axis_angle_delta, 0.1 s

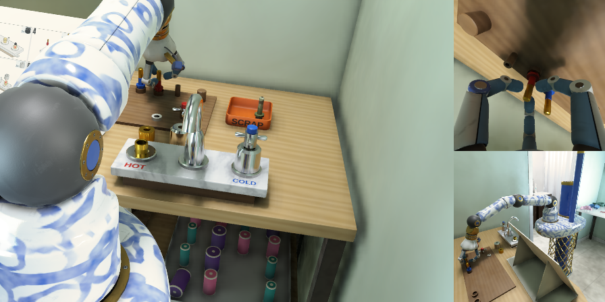R 802 62 902, 38 3 -93, -24 97 -6, 23, tips 0 -19 133, 17 10 132, -17 10 132. Base. Camera -282 -191 1372, 85 4 -52, 11 -99 10

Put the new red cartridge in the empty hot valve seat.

position: 0.1 0.0 -0.6; rotation: -0.14 -0.98 -0.16 0.2; gripper: 1.6; thumb: 0.0 0.4 0.0; index: -0.4 -0.2 0.0; middle: 0.4 -0.2 0.0
base: 0.0 0.0 0.0
